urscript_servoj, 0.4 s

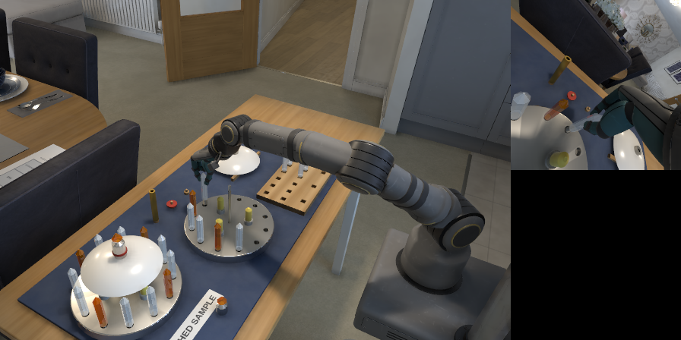R joints -42 53 -59 74 50 41 -9, 651 64 942, 0 0 -100, 99 -16 0, 4, tips 13 28 104, 13 52 105, 6 37 53. Torso joints 508. Base. Camera 143 774 1607, 36 -72 -59, -88 -47 4
servoj([-0.7387, 0.9178, -1.0306, 1.2830, 0.8682, 0.7090, -0.1564])
rq_move(241)
set_thumb([0.013, 0.028, 0.104])
set_index([0.013, 0.052, 0.105])
set_middle([0.006, 0.037, 0.053])
set_torso([0.508])
set_base([0.000, 0.000, 0.0000])

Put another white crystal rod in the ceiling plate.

servoj([-0.7836, 0.9036, -1.0388, 1.3485, 0.8698, 0.6306, -0.1724])
rq_move(255)
set_thumb([0.014, 0.035, 0.102])
set_index([0.014, 0.044, 0.103])
set_middle([0.006, 0.037, 0.054])
